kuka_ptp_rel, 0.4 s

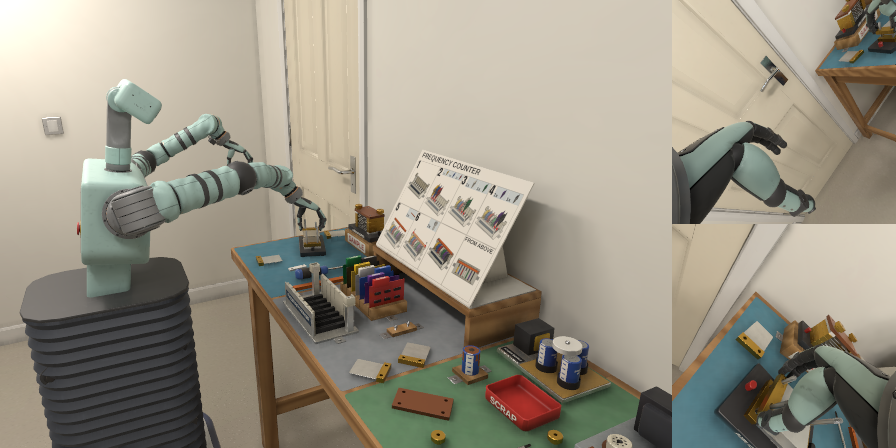R joints 111 3 -106 41 -120 81 -117, 632 83 61, -2 -4 -100, 95 -32 -1, 51, tips 13 7 104, 19 70 106, 3 71 105. L joints 27 83 10 85 114 -94 21, 505 527 193, 0 0 -100, -99 16 0, 66, tips 13 0 105, 18 -79 105, 3 -79 105. Torso joints 210. Base. Camera 47 -1482 658, 38 87 -33, 91 -41 -2

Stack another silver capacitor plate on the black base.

R: PTP_REL {A1 -1.51, A2 -0.98, A3 -0.45, A4 -1.17, A5 -0.42, A6 -1.07, A7 0.70}
R: GRIP(36.0)
L: GRIP(66.4)
